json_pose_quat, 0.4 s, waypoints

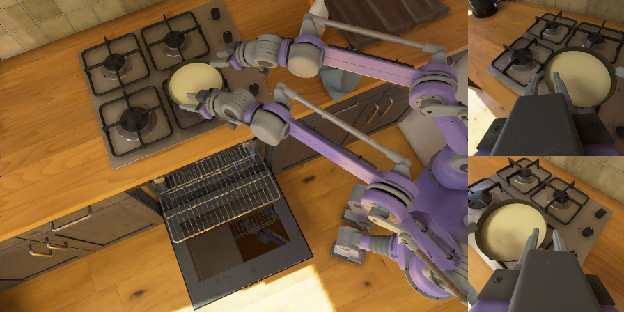R 760 -156 1041, 74 -11 -66, -15 -99 0, 30. L 786 12 1040, 79 -12 -60, -15 -99 0, 29. Camera 410 410 1960, 18 -29 -94, -92 -38 -6
{"right": {"position": [0.760, -0.156, 1.041], "rotation": [0.032, 0.908, -0.067, 0.412], "gripper": 0.030}, "left": {"position": [0.786, 0.012, 1.040], "rotation": [0.032, 0.892, -0.070, 0.446], "gripper": 0.029}}

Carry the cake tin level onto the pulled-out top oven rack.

{"right": {"position": [0.794, -0.161, 0.999], "rotation": [0.032, 0.908, -0.068, 0.411]}, "left": {"position": [0.821, 0.010, 0.998], "rotation": [0.033, 0.892, -0.069, 0.446]}}
